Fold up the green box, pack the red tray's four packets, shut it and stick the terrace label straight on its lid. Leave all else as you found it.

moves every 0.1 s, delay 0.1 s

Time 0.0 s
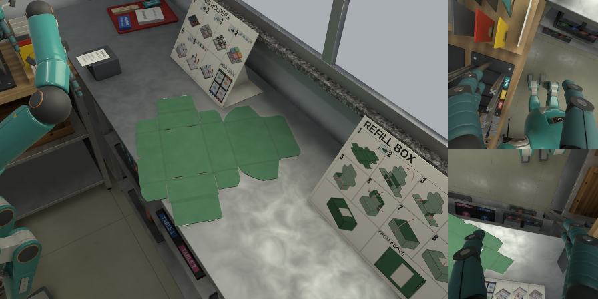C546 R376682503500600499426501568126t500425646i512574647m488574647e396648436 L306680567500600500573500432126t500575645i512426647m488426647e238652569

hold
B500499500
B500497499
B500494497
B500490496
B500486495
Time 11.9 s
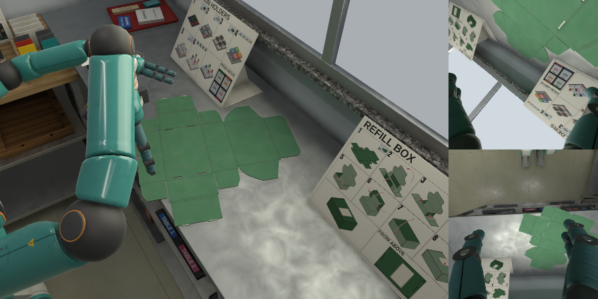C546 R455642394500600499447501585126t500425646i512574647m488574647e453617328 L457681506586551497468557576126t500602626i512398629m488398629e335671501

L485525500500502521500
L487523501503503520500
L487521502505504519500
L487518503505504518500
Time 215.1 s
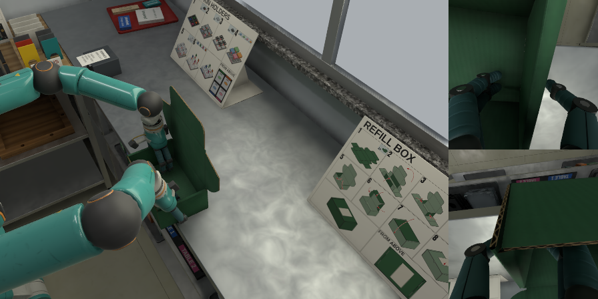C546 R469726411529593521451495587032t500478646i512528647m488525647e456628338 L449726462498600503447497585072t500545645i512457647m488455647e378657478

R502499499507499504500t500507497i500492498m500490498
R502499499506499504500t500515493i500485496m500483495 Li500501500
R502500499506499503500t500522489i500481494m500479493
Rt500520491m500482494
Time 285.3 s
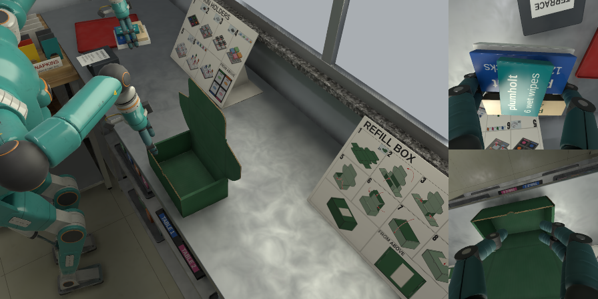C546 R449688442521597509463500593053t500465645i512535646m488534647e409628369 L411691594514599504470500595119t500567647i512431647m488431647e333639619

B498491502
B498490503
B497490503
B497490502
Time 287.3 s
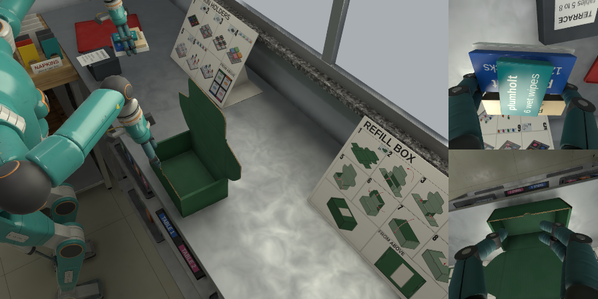C546 R452688431520597509461500592053t500465645i512535646m488534647e413628356 L411691582514599505468500595118t500566647i512431647m488431647e333639605

B498491502
B498490502
B498490502
B498490503
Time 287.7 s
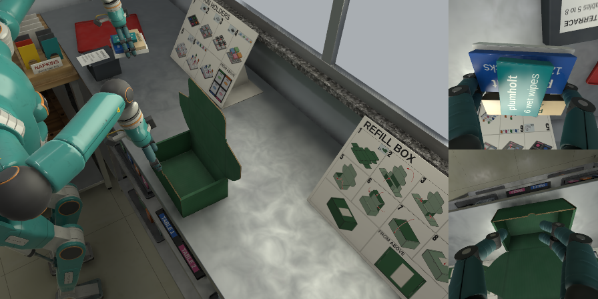C546 R453688428520597509460500592053t500465645i512535646m488534647e414628353 L411691578514599505467500594118t500566647i512431647m488431647e332639602

B497490503
B497490502
B498491502
B499492502
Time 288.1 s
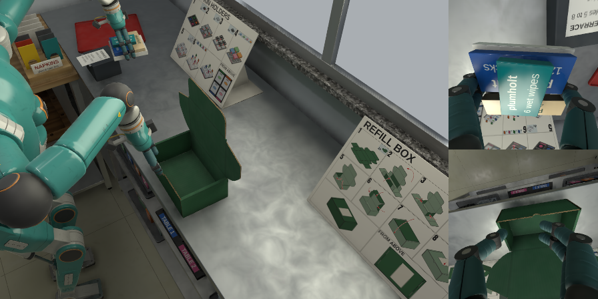C546 R454688424520597510460500592053t500465645i512535646m488534647e416628349 L411691575514599505466500594118t500566647i512431647m488431647e332639597

B499494502
B498495501
B499496501
Li500510503m500515504 B499497500
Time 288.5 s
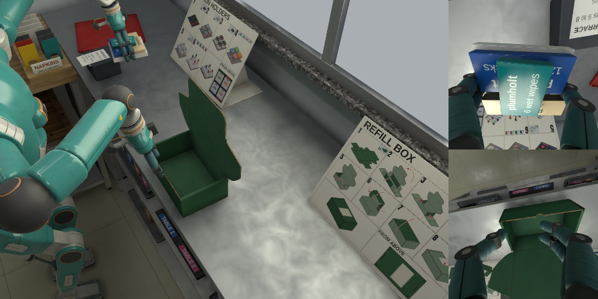C546 R455688422520597510459500591053t500465645i512535646m488534647e417628347 L411691572514599505466500594118t500566647i512431647m488431647e332639594

hold
B500499500
B500498501
B499496501
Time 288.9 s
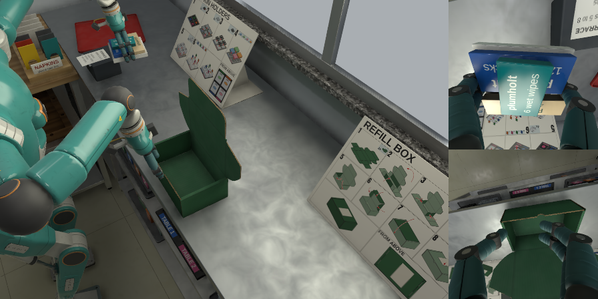C546 R455688422520597510459500591053t500465645i512535646m488534647e417628346 L411691572514599505466500594119t500566647i512430647m488431648e332639593

B498495501
B498493501
B498492502
B498491502
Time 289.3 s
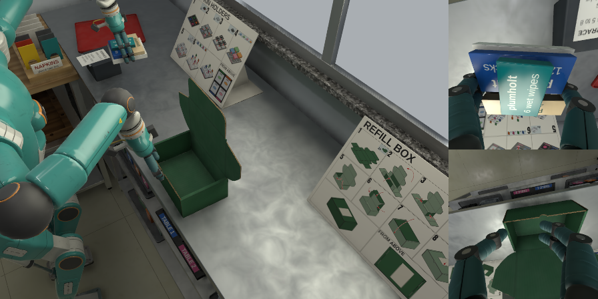C546 R455688420520597510459500591053t500465645i512535646m488534647e418628344 L411691570514599505466500594119t500566647i512430647m488431648e332639591

B498491502
B498490502
B498490503
B498490503
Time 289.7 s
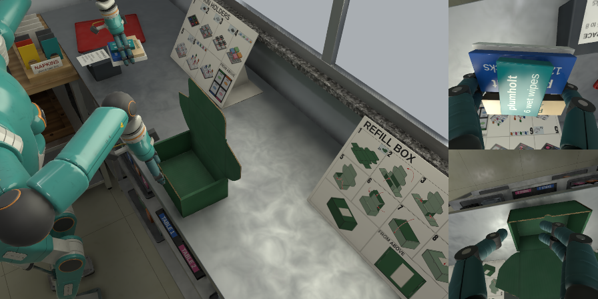C546 R457688416520597510458500591053t500465645i512535646m488534647e419628341 L411691566514599505465500594119t500566647i512430647m488431648e332639587

B498490502
B498491502
B498492502
B498493502
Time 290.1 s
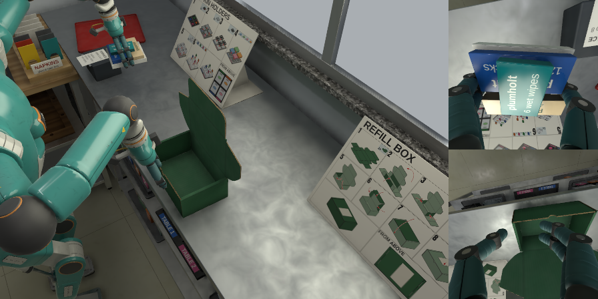C546 R458688413520597510458499591053t500465645i512535646m488534647e421628337 L411691562514599505464500593119t500566647i512430647m488431648e332639583

B498494501
B499495501
B499497501
hold
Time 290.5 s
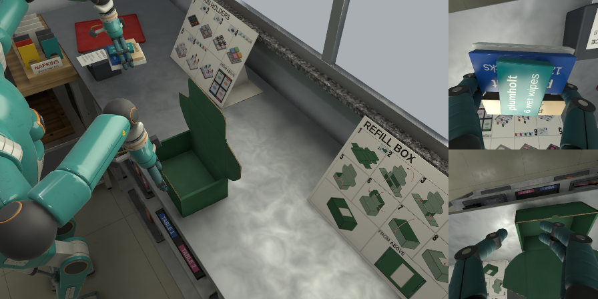C546 R458688411520597510457499590053t500465645i512535646m488534647e422628335 L411691560514599505464500593119t500566647i512430647m488431648e332639580

B500499500
B500498500
B499497500
B499495501
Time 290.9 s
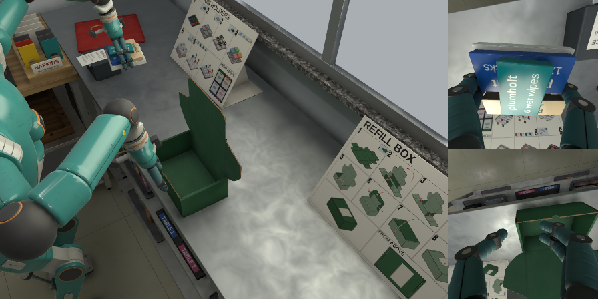C546 R458688411520597510457500590053t500465645i512535646m488534647e422628334 L411691560514599505464500593119t500566647i512430647m488431648e332639580

B498494502
B498493502
B498492502
B498490502
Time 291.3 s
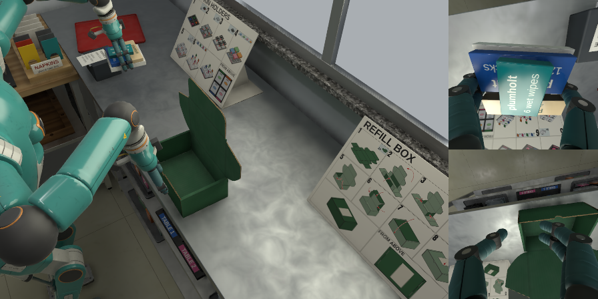C546 R459688409520597510457500590053t500465645i512535646m488534647e423628332 L411691557514599505463500593119t500566647i512430647m488431648e331639577

B498490502
B498490502
B498490502
B497490502
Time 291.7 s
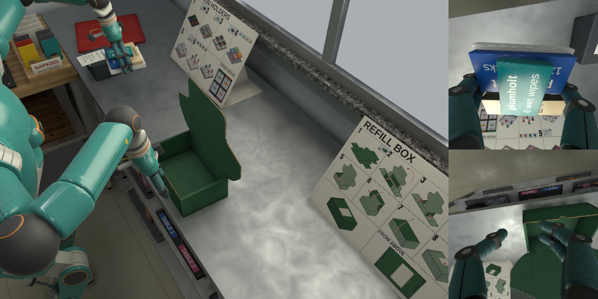C546 R460688405520597510456500590053t500465645i512535646m488534647e425628329 L411691554514599506463500593119t500566647i512430647m488431648e332639573

B497491502
B498491502
B498492502
B499493502
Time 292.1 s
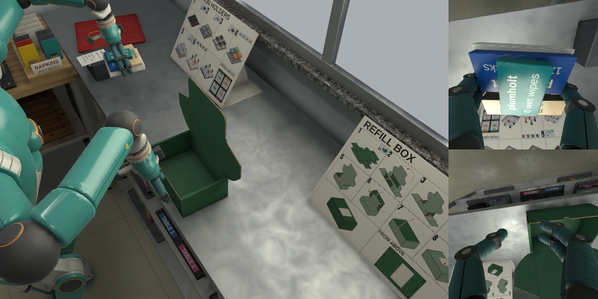C546 R461688402520597510456500590053t500465645i512535646m488534647e426628325 L411691550514599506462500593119t500566647i512430647m488431648e332639569

B499495501
B499496501
hold
hold
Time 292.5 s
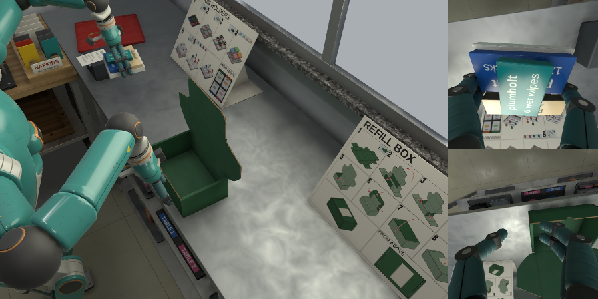C546 R462688400520597510455500589053t500465645i512535646m488534647e427628323 L411691548514599506462500592119t500566647i512430647m488431648e332639567

B500499500
B499497500
B499496501
B499494501
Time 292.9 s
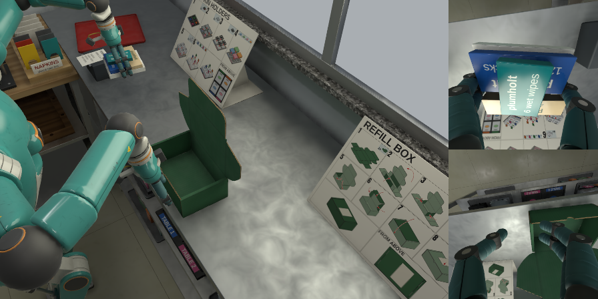C546 R462688400520597510455500589053t500465645i512535646m488534647e428628323 L412691548514599506462500592119t500566647i512430647m488431648e332639566

B498493502
B498492502
B498491502
B498491502
